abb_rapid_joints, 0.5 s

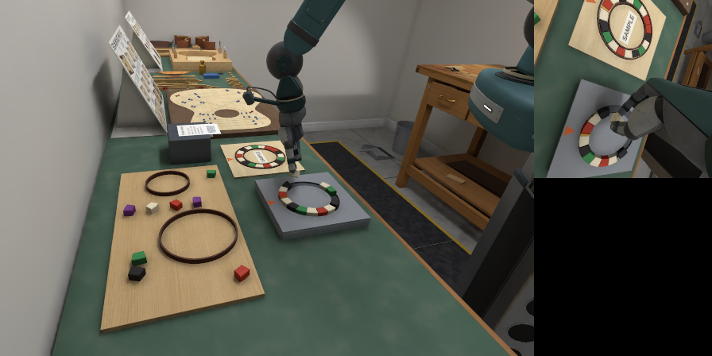R joints -11 52 99 43 90, 496 122 73, -31 55 -77, 2 -81 -58, 5, tips 15 33 124, 16 61 125, 7 45 64. Torso joints 778. Base. Camera 376 767 429, 23 -83 -51, -95 -31 6
MoveAbsJ [-11.3,51.5,99.4,43.2,89.8], vmax, fine, tool0;
g_MoveTo 5.1;
Set_thumb [15.4,32.9,123.8];
Set_index [15.5,61.5,125.1];
Set_middle [6.7,44.6,64.0];
Set_torso [777.6];
Set_base [0.0,0.0,0.0];

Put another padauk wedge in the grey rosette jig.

MoveAbsJ [-17.7,53.3,100.8,60.1,132.7], vmax, fine, tool0;
g_MoveTo 0.0;
Set_thumb [15.2,38.8,122.6];
Set_index [16.4,55.4,123.5];
Set_middle [6.7,44.6,63.9];
Set_base [0.1,0.0,0.0];
